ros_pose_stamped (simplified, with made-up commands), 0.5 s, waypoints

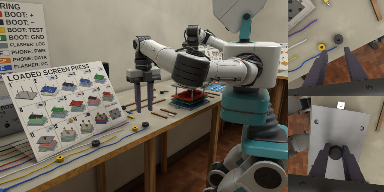R 318 -68 136, 0 0 -100, 94 -34 0, 29. L 406 332 90, -1 -1 -100, -64 -77 1, 40. Base. Camera 41 1080 390, 42 -86 -28, -90 -44 -1
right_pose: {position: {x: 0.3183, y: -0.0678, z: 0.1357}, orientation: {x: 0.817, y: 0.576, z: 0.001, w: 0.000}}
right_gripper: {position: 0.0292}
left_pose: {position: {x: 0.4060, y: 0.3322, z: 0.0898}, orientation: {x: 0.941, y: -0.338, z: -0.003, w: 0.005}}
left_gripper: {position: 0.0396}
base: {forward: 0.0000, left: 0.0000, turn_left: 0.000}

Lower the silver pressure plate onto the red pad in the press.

right_pose: {position: {x: 0.3182, y: -0.0679, z: 0.1376}, orientation: {x: 0.817, y: 0.576, z: 0.001, w: 0.000}}
right_gripper: {position: 0.0165}
left_pose: {position: {x: 0.4353, y: 0.3649, z: 0.0532}, orientation: {x: 0.976, y: -0.218, z: -0.002, w: 0.000}}
